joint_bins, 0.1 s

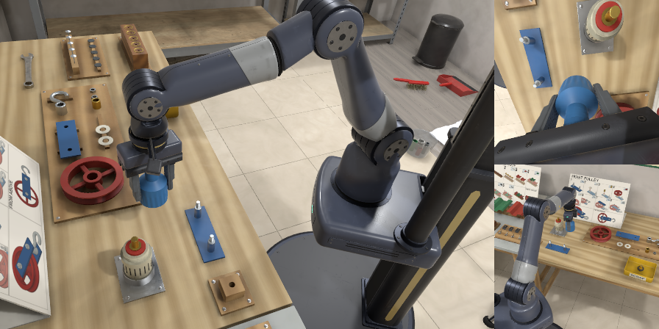R joints -31 43 60 0 77 78, 526 286 927, 0 0 -100, 73 69 0, 57. Torso joints 412. Base. Camera 292 831 1543, 7 -74 -67, -98 -19 10

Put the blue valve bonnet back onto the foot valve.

123 131 118 128 135 118 110 128 128 128 128
